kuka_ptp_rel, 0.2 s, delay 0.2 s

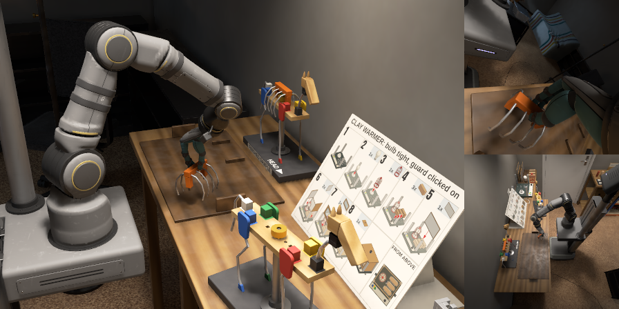R joints -23 18 -12 112 -141 -72 46, 356 163 117, 2 1 -100, -58 81 -1, 14, tips 11 19 105, 21 44 106, 6 47 106. Torso joints 575. Base. Camera 44 -1062 761, 29 85 -44, 95 -32 0

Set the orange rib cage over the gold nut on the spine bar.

PTP_REL {A1 1.58, A2 -2.46, A3 -1.21, A4 0.24, A5 2.45, A6 3.29, A7 -1.31}
GRIP(0.0)
